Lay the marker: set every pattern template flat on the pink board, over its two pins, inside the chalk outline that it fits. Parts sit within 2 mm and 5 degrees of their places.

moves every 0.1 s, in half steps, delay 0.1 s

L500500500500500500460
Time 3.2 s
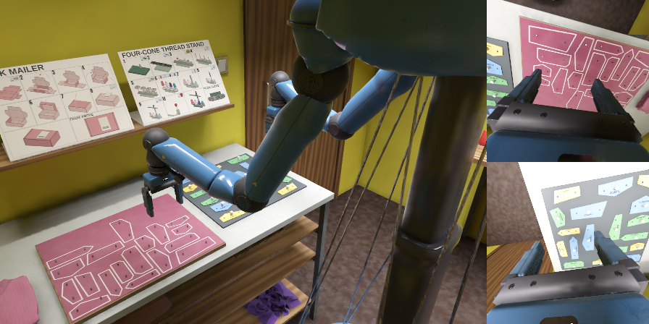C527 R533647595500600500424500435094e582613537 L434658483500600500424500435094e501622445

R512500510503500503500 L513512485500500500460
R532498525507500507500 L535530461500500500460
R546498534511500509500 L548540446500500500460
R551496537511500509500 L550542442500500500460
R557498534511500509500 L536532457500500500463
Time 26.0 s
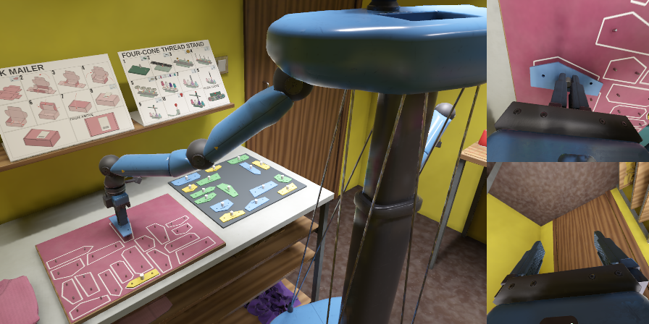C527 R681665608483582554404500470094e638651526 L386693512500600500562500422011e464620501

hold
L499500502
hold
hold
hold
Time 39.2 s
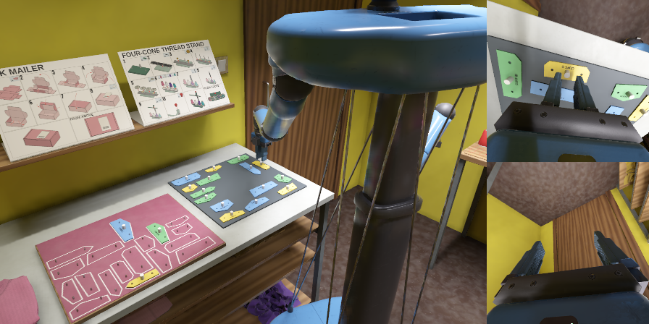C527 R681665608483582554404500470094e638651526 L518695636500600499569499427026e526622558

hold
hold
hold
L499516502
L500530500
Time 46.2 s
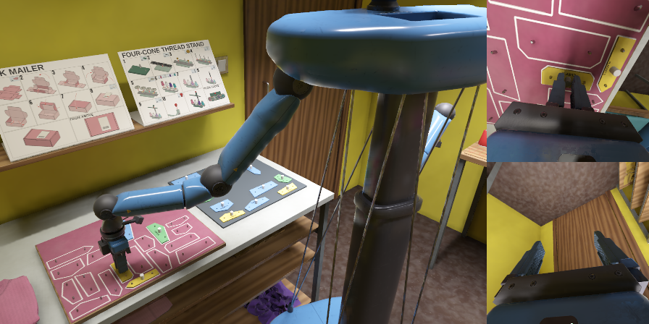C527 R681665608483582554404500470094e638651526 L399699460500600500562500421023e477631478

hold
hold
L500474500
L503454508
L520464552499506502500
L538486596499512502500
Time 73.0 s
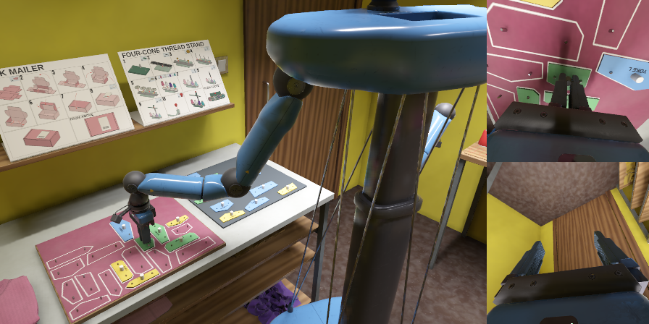C527 R681665608483582554404500470094e638651526 L410699493500600500438500578011e490641492

L500502500500500500515
hold
hold
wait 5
L500474500
L502452510500498500500
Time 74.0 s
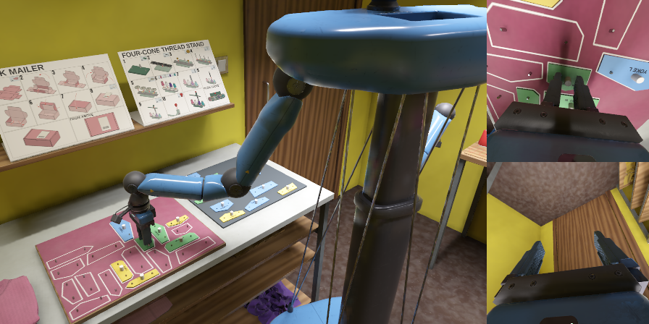C527 R681665608483582554404500470094e638651526 L410699493500600500438500578026e491641492

L515462552500488500500
L530486599501474498500
L536498621501454498500
L537500624500438500500
L536500621500430500500
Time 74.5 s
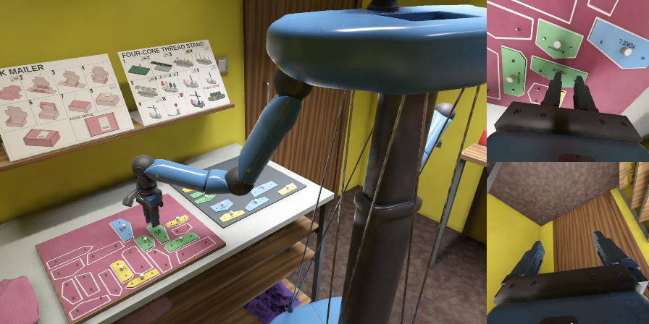C527 R681665608483582554404500470094e638651526 L416692512500600500423500564026e494643498

L535500619500428500500
L535500619501430498500
L536498621503430499500
L535498623502428501500
L535500623500428500500
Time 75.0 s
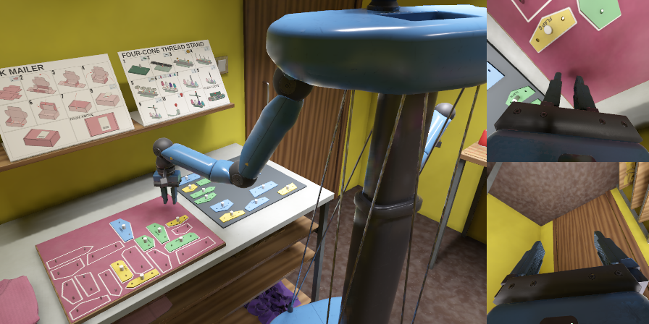C527 R681665608483582554404500470094e638651526 L425692545500600500400500503026e496642510

L536500621500428500500
L535502619502430501500
L531510606503438499500
L525516584503450499500
L513510547500470500500
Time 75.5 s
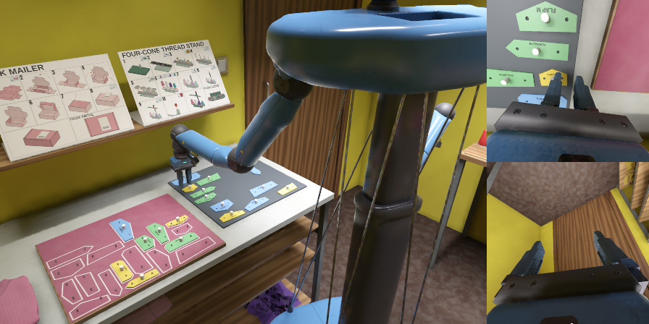C527 R681665608483582554404500470094e638651526 L435693578500600499419500442026e495636525

L503502514
hold
hold
hold
L502516501
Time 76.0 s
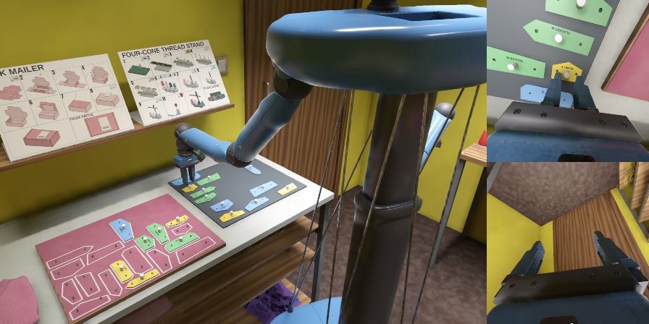C527 R681665608483582554404500470094e638651526 L437695584500600499427500432026e494634529

L504532502
L504532500
L500522500
L500510500
hold
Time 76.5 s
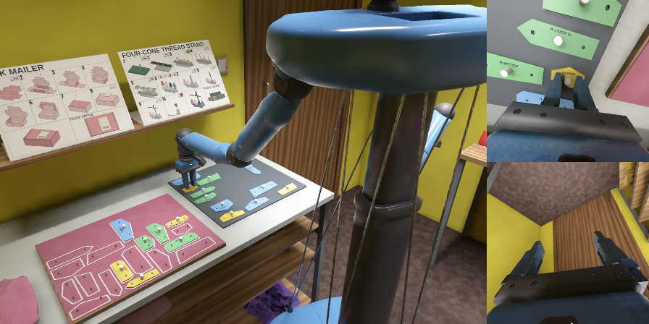C527 R681665608483582554404500470094e638651526 L437701584500600499427500432026e494634529

L501500498502500501474
hold
hold
hold
hold
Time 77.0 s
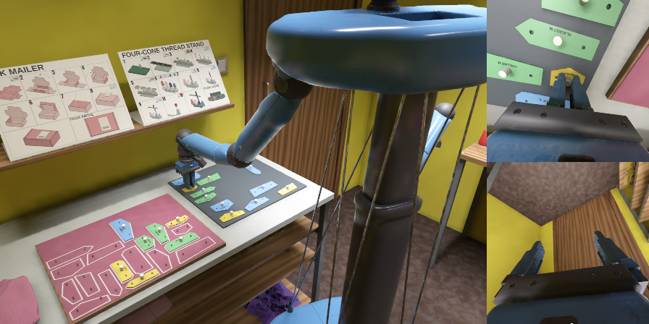C527 R681665608483582554404500470094e638651526 L437701584500600500427500432012e494634528

hold
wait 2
L509466489
L516436472
L514446436
L507470401
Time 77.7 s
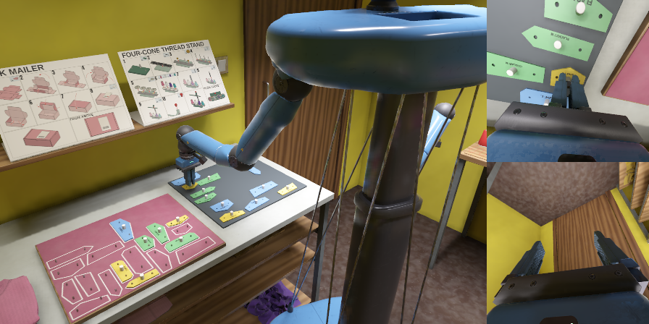C527 R681665608483582554404500470094e638651526 L439694582499600500427500432011e497637526

L502488386499502497500
L499496384498504499500
L498500386498504499500
L500502387498504499500
L502502388498504499500
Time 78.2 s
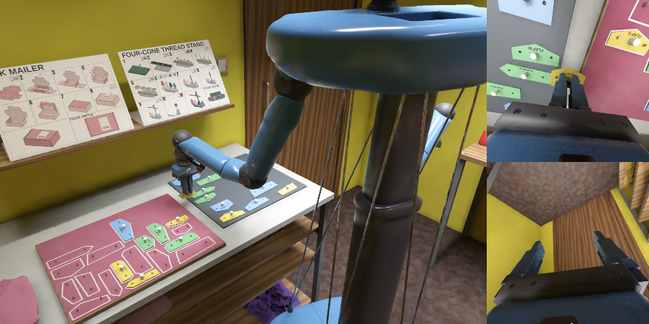C527 R681665608483582554404500470094e638651526 L439690552500600500425500433011e505645509

L502500388498504499500
L500500387500504500500
L501502390500504500500
L500510402497504501500
L498518421497504501500
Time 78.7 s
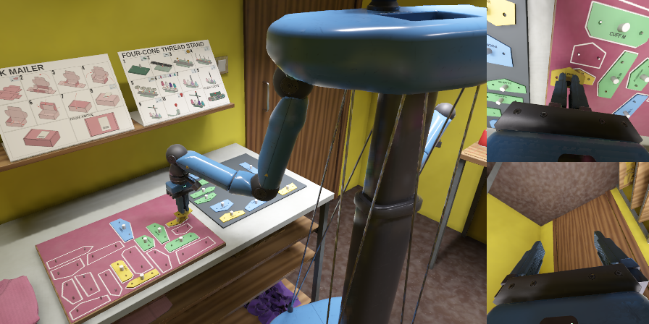C527 R681665608483582554404500470094e638651526 L440691521500600501423501436011e514649497

L500514454
hold
L500502500
hold
hold
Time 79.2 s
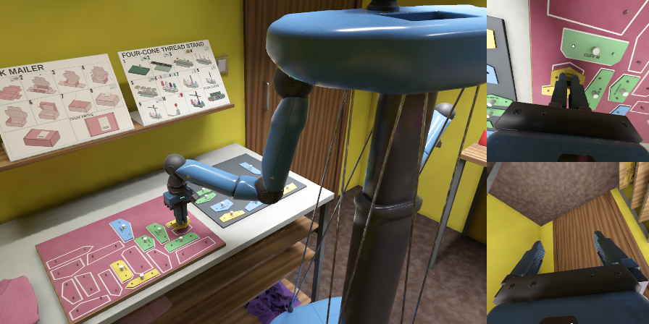C527 R681665608483582554404500470094e638651526 L440693511500600500422500438011e517650495

L500510500
L500522500
L500526500
L500524500
L500514500
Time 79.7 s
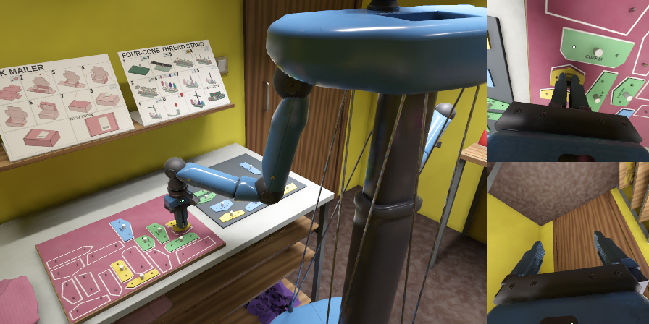C527 R681665608483582554404500470094e638651526 L440697511500600500422500438011e517650495

hold
hold
L500502500500500500515
hold
hold
hold
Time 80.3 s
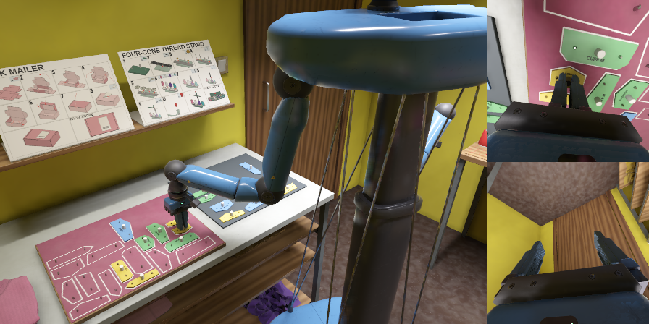C527 R681665608483582554404500470094e638651526 L440699511500600500422500438011e517650495

hold
hold
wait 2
L500474500
L501454509
L495464554502500501500
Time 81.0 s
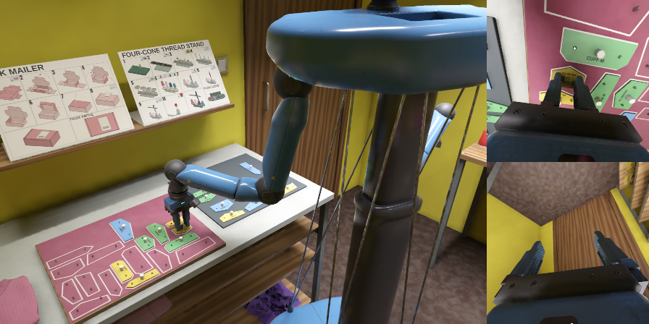C527 R681665608483582554404500470094e638651526 L440697511500600500422500438026e517650495

L490486600505500504500
L487496625508500508500
L487498629510500506500
L485498628513500510500
L486498626515500511500
